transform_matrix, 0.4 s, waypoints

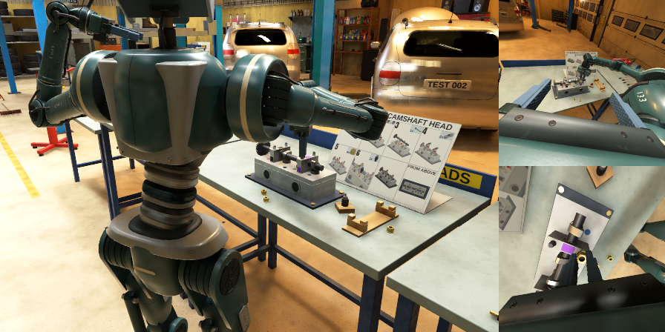R 494 -169 156, 0 0 -100, -98 -18 0, 16. L 239 270 531, 55 -77 -31, -81 -58 0, 110. Base. Camera -661 -530 554, 84 41 -35, 43 -90 -1
right matrix: 0.178 -0.984 0.002 0.494 -0.984 -0.178 -0.001 -0.169 0.001 -0.002 -1.000 0.156; gripper: 0.016
left matrix: 0.181 -0.815 0.551 0.239 -0.255 -0.580 -0.774 0.270 0.950 0.000 -0.313 0.531; gripper: 0.110
base: 0.000 0.000 0.000

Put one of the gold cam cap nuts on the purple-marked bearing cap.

right matrix: -0.265 -0.964 0.001 0.495 -0.964 0.265 -0.002 -0.168 0.002 -0.002 -1.000 0.157; gripper: 0.031
left matrix: 0.181 -0.815 0.551 0.238 -0.255 -0.580 -0.774 0.270 0.950 0.000 -0.312 0.531
